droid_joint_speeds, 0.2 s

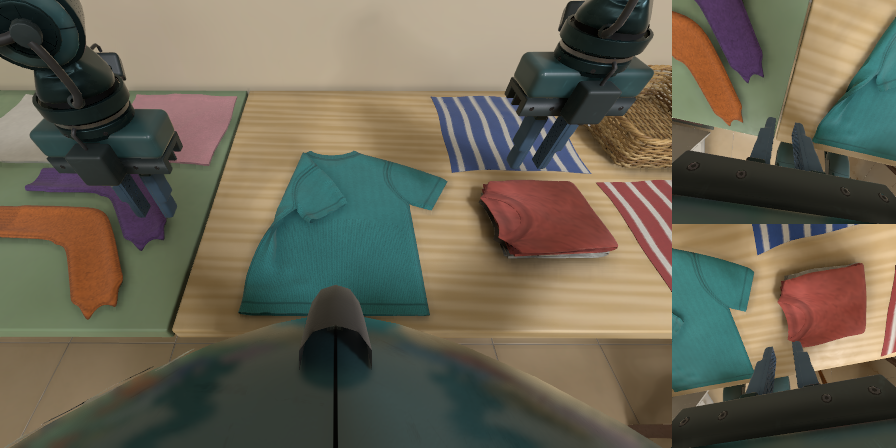R joints 112 56 -101 110 -76 93 -127, 421 -248 159, -1 0 -100, 0 -100 0, 23. L joints 124 56 -117 124 -74 83 -117, 364 225 131, -1 2 -100, 1 -100 -2, 23. Torso joints 304. Base. Head 0 52. Camera 104 0 425, 62 0 -79, 0 -100 0

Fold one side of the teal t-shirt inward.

[0.00, 0.00, 0.00, 0.00, 0.00, 0.00, 0.00, 0.79, -0.14, -0.33, 0.09, 0.33, -0.05, -0.23, 0.63, 0.79, 0.000, 0.000, 0.000, 0.00, 0.00, 0.00]
